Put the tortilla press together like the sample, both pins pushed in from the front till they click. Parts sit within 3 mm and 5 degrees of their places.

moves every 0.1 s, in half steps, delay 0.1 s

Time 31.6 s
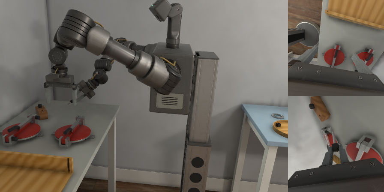C518 R402633611427563472564577507020e464563691 L410603526499600500401499512110e443517476

R597510467549456527500e498532499
R596514469546458525500e505550503
R592518467541460525500e525590513
R575526472533466520500e556640531
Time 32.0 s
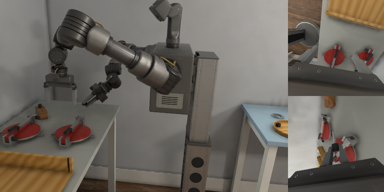C518 R421635605425559469540577549020e465569691 L410603526499600500401499512110e443517475

R552532480523476516500e585674532
R532536486518482513500e608686523
R526538492518484513500e619684504
R519542495516486512500e622664487
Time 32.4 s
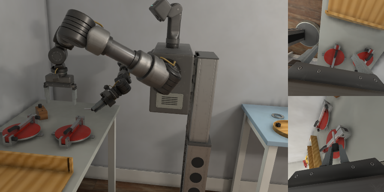C518 R432641601425557466523570568020e477598695 L410603526499600500401499512110e443517475

R507556500514488511500e607626480
R493564503511490509500e579582482
R491558504506494506500e545546487
R493540500e520522491
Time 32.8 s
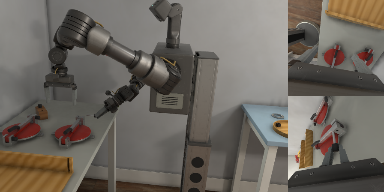C518 R436652600425556465511562577020e497623693 L410603526499600500401499512110e443517475

R496520500e506508494
R498506499e502502497
Re499500497
hold
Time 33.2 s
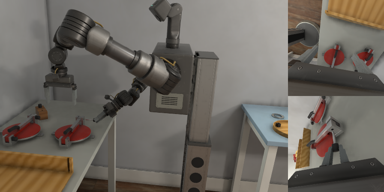C518 R435657600424555465509562578020e499625692 L410603526499600500401499512110e443517475

hold
hold
R495500501
R488500500
R485500502
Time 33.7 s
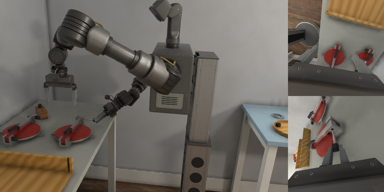C518 R435658600425555465509562578020e499625692 L410603526499600500401499512110e443517475

R485500502
R485500502
R481500500
R478500501
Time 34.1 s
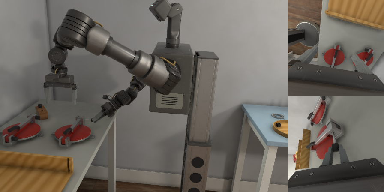C518 R431658600425555465509562578020e496623693 L410604526499600500401499512110e443517475

R477500503501500498500
R475498503e473476502
R475498503e476478502
R472498504e478480501
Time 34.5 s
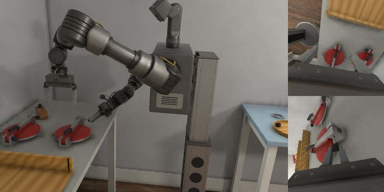C518 R427658601425556465510562578020e492619693 L410603526499600500401499512110e443517475

R472498504e482486499
R465498505e483488497
R456498507e481488496
R455498506e482488494
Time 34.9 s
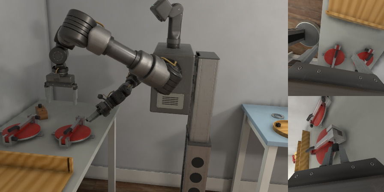C518 R424658601426557465510561578020e489616693 L411603526499600500401499512110e443517476

R456498507e482490494
R467498504e489494496
R472498504e493498496
R481500505e500504496
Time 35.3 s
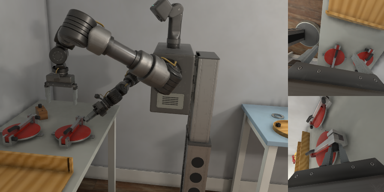C518 R420658601426557464509561578020e486614693 L411603526499600500401499512110e443517476

R489500503e505508499
R497500501e508510498
R502500501e508510498
R504500500501502503500e505508499
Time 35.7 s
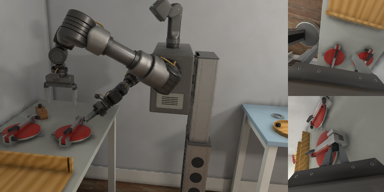C518 R420658601426557464509561578020e487614693 L410603526499600500401499512110e443517475

hold
hold
hold
R503500499500500500512
hold
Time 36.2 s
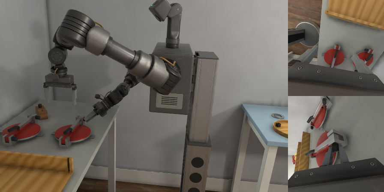C518 R420658601425556465509561578020e488615693 L410604526499600500401499512110e443517475

hold
R502498501
R509492505
R523482512
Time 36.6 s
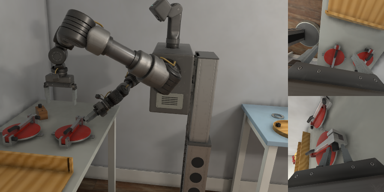C518 R421658601425556465509561578032e488615693 L410603526499600500401499512110e443517475

R535462516
R539436516
R516416519492508498500
R480412521478520494500e445398521
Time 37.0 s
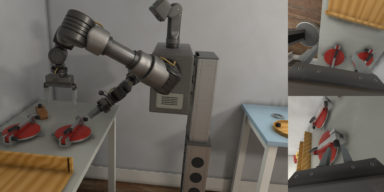C518 R425653604425556465509561578032e490612697 L410603526499600500401499512110e443517475

R444428527465534488507e438396510
R421454534457542486500
R415478540452546483500
R417490541449548484500
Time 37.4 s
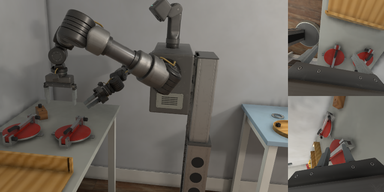C518 R420637608422554468524573565038e481595700 L410603526499600500401499512110e443517475

R423496540447550483500
R426498535447550483500
R427500533447552483500
R429500532447552483500e477500479
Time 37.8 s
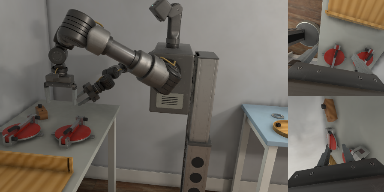C518 R404635616419553476548584524039e478593699 L410603526499600500401499512110e443517475

R431502533446552484500e478502478
R433500534446552484500
R434502533446550484500
R434502533447550483500
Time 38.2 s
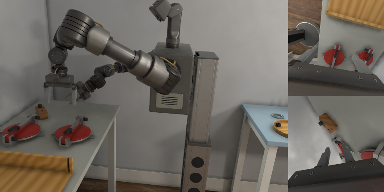C518 R388635624418555486557576469039e474593694 L410603526499600500401499512110e443517475

R431502533447552483500
R431502533447552483500
R428502534449550484500
R425502536448550485500
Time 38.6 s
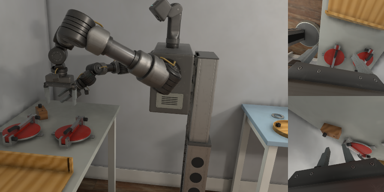C518 R375636630421561493546551427039e469596688 L410603526499600500401499512110e443517475

R420504536448550485500
R415510537451548485500e458490442
R412518534457542486500
R417526530467532489500
